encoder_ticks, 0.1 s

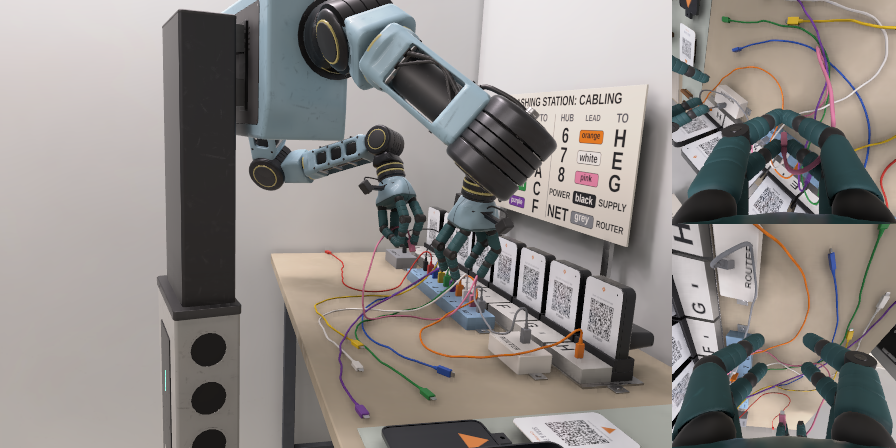R joints 21 58 -50 129 58 -81 -123, 332 -166 157, 1 21 -98, -100 0 -1, 39, tips 19 -28 131, 19 27 131, -19 28 131, -19 -27 131. L joints 12 31 -45 125 46 -85 -18, 318 17 168, 0 -47 -88, -24 86 -45, 0, tips 18 3 131, 19 -5 133, -19 -8 129, -19 9 129. Torso joints 840. Base. Camera -282 -970 407, 40 90 -18, 91 -40 3
2292,2707,1484,3512,2711,1124,649,39,19,-28,131,19,27,131,-19,28,131,-19,-27,131,2179,2397,1537,3472,2576,1086,1841,0,18,3,131,19,-5,133,-19,-8,129,-19,9,129,840,0,0,2048

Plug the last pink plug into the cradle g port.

2292,2707,1484,3512,2710,1125,649,39,19,-28,131,19,27,131,-19,28,130,-19,-27,130,2200,2401,1531,3484,2572,1038,1858,0,18,-24,111,19,37,96,-19,25,103,-19,-25,103,840,0,0,2048
